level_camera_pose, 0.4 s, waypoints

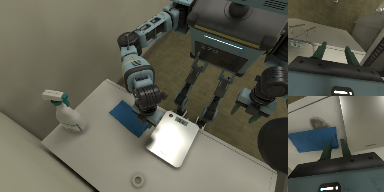R 6 669 326, -2 100 2, 81 3 -59, 29. L 389 598 323, 0 100 -1, 83 0 -55, 60. Camera 1528, 0 82 58, 100 1 0
R502667332498600502581503441029 L597649331500600499583500445060

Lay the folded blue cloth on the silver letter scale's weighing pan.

R499677332498600502577503436029
